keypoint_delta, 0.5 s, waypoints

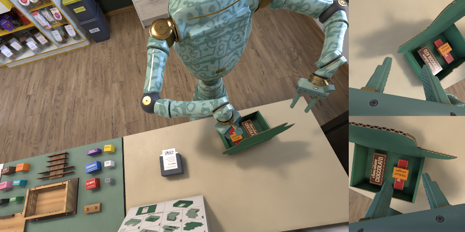R 124 810 256, 29 94 -17, -72 9 -69, 50. L 426 795 349, -30 80 -51, -91 -7 42, 50. Base. Camera 1061, -17 90 40, 98 19 0

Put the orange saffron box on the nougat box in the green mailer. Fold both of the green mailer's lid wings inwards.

R445497438528473554596476515 L525525428456484576400479514 B500500500
